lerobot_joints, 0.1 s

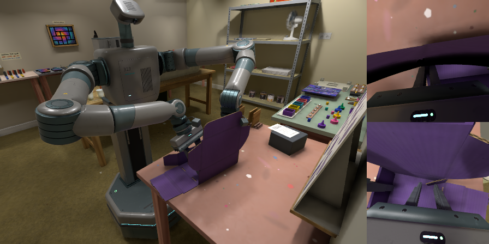R joints 86 27 -99 115 -124 71 -81, 612 -28 34, 42 19 -89, -2 -98 -22, 40. L joints 101 27 -118 101 -84 66 -117, 597 133 15, 0 0 -100, -11 -99 0, 10. Torso joints 616. Base. Camera 999 -450 524, -68 58 -45, 66 75 -3
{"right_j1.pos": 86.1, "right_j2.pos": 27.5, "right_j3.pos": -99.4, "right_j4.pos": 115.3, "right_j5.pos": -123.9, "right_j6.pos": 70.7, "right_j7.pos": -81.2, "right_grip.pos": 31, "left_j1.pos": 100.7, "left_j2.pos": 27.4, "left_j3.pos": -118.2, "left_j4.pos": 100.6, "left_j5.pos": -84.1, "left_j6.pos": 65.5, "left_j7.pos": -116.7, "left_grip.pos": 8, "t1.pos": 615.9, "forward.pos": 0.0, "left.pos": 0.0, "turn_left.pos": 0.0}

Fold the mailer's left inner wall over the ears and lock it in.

{"right_j1.pos": 89.2, "right_j2.pos": 23.3, "right_j3.pos": -101.3, "right_j4.pos": 115.7, "right_j5.pos": -115.6, "right_j6.pos": 79.8, "right_j7.pos": -77.6, "right_grip.pos": 31, "left_j1.pos": 99.4, "left_j2.pos": 26.4, "left_j3.pos": -118.9, "left_j4.pos": 99.7, "left_j5.pos": -85.1, "left_j6.pos": 64.7, "left_j7.pos": -116.4, "left_grip.pos": 0, "t1.pos": 615.0, "forward.pos": 0.0, "left.pos": 0.0, "turn_left.pos": 0.0}
